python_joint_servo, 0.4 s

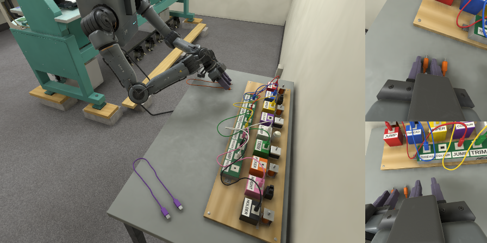R joints 28 18 -28 100 -20 -79 55, 645 -156 87, 71 -7 -71, -9 -100 0, 27. L joints 38 6 -52 79 1 -68 49, 659 -16 18, 71 -5 -71, -7 -100 0, 27. Torso joints 387. Base. Camera 575 -1130 734, -12 71 -69, 99 17 0
right.servo_j([0.497, 0.311, -0.495, 1.750, -0.340, -1.371, 0.958])
right.gripper.move(0.027)
left.servo_j([0.662, 0.103, -0.908, 1.381, 0.012, -1.186, 0.851])
left.gripper.move(0.027)
torso.move(0.387)
base.move(0.000, 0.000, 0.000)

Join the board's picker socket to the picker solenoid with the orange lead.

right.servo_j([0.496, 0.310, -0.493, 1.751, -0.341, -1.372, 0.957])
left.servo_j([0.662, 0.103, -0.910, 1.380, 0.013, -1.184, 0.851])
left.gripper.move(0.002)
